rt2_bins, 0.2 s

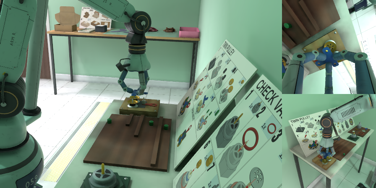R 347 220 66, 1 0 -100, -61 79 -1, 20, tips 0 -17 133, 17 10 133, -15 8 133. Base. Camera 598 -665 397, -24 91 -34, 96 27 3

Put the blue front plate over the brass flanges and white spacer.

0 127 135 127 128 128 128 246 128 128 128 128 128 128 128 128 128 128 128 128
